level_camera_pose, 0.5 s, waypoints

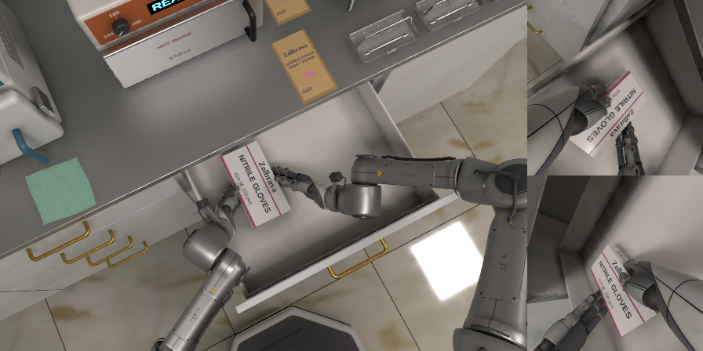R 22 1150 206, -94 16 -30, -10 70 70, 39, tips 30 104 101, 28 155 105, 5 165 110, -19 155 106. L -18 1136 221, 80 25 55, 44 -86 -25, 39, tips 30 -104 101, 29 -155 105, 6 -165 112, -19 -155 107. Camera 1884, 0 97 22, 100 0 0
R505787301406516470490570570039t500500500i500500500m500500500r500500500 L495784305580525555544414475039t500500500i500500500m500500500r500500500

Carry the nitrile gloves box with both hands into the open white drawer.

R512781301406512467485571569032t500499501m499484515 L492779303581520555540413473033m499510510r500499499
